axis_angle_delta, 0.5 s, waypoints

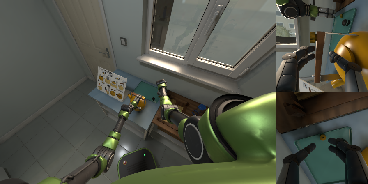R 639 -480 81, 0 0 -100, -51 86 0, 32, tips 0 -25 145, 12 24 147, -12 24 146. L 595 -202 169, 64 -75 -16, -11 12 -99, 36, tips 0 27 146, 12 -26 146, -12 -26 146. Base. Head -18 52. Camera 106 -25 950, 58 -19 -79, -31 -95 0

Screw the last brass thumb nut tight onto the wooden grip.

right position: 0.0 0.0 0.0; rotation: -0.78 0.36 0.51 0.3; gripper: 3.3; thumb: 0.0 0.0 0.0; index: 0.0 0.1 0.0; middle: 0.0 0.0 0.0
left position: 0.1 0.0 0.0; rotation: -0.99 -0.15 -0.03 0.1; gripper: 1.8; thumb: 0.0 -1.0 -0.1; index: 0.0 0.8 -0.1; middle: 0.0 0.8 -0.1
base: -0.1 0.0 0.0
